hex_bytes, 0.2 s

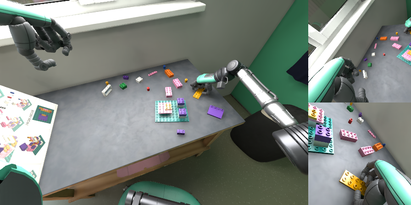R 232 508 459, -1 100 0, -79 -1 61, 16, tips 17 24 107, 18 66 108, 6 43 68, -10 40 60, -21 40 55. L -234 157 257, 0 100 0, -21 0 -98, 19, tips 17 -23 107, 17 -70 108, 7 -44 74, -10 -40 66, -21 -39 59. Base. Head 12 40. Camera 508, -4 79 61, 100 5 0

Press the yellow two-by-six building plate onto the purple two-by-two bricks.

81080B75C7FE7FD7CFFD980080080080080080080D8017E18018067EF7FD80E7EE800800800800800800CDB800800800800800800800800800800800800800800800800800800800800
